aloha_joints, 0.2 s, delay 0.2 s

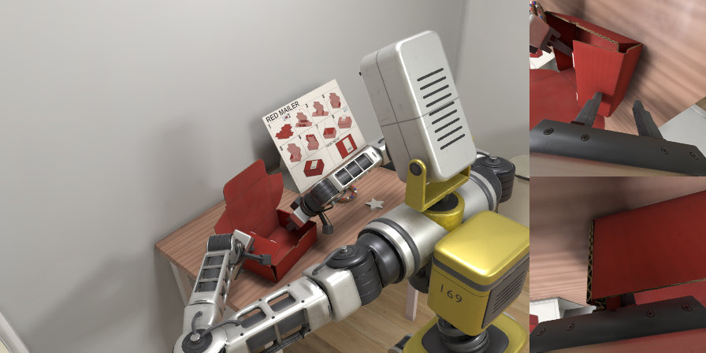R joints 86 14 -101 101 -134 70 -98, 488 44 26, 58 17 -80, -29 96 -1, 8. L joints 67 88 -74 127 -91 46 -120, 410 261 79, 46 -44 -77, -23 78 -58, 54. Torso joints 367. Base. Camera -343 607 843, 73 -43 -53, -57 -81 -12
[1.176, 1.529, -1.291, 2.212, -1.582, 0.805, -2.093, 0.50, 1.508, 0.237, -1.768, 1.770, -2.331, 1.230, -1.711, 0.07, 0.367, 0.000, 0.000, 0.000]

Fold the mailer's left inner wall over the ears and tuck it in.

[1.355, 1.262, -1.417, 2.334, -2.144, 1.187, -1.588, 0.49, 1.491, 0.230, -1.790, 1.763, -2.378, 1.220, -1.692, 0.00, 0.366, 0.000, 0.000, 0.000]
